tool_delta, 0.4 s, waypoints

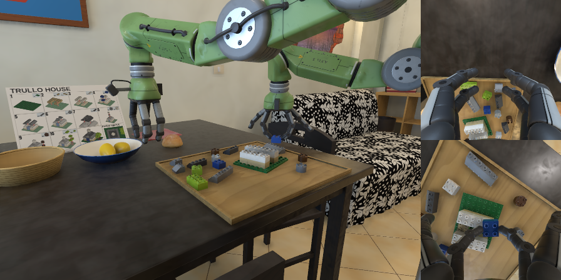R 231 194 809, 8 98 18, 93 -1 -37, 126, tips 18 -98 131, 18 104 128, -18 21 147, -18 -23 147. L -171 152 630, 0 100 0, -57 0 82, 45, tips 18 30 147, 18 -30 147, -18 -31 146, -18 30 147. Base. Camera 303, 0 26 97, 100 1 0

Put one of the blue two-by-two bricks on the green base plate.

R462484498492499533500t500500500i500499500m500492498r500507498 L500500500500500500501t500500500i500500500m500499500r500500499 B500500500
